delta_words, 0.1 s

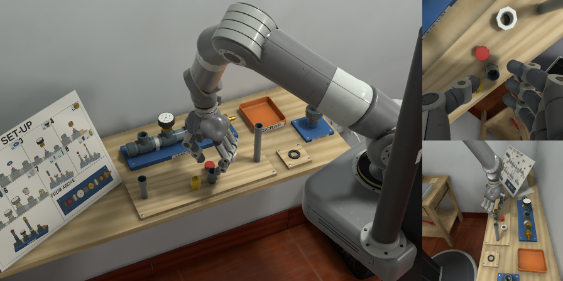R -14 1303 1314, 6 100 0, 94 -6 -35, 39, tips 0 -32 176, 30 30 178, 0 31 178, -30 30 178. Base. Camera 1395, -1 68 73, 100 1 0

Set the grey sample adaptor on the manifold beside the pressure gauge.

R down 6 near 3 tipnear 2 ccw 1 tipright 1 close 1t500500500i500499499m500500500r500500500 B500500500
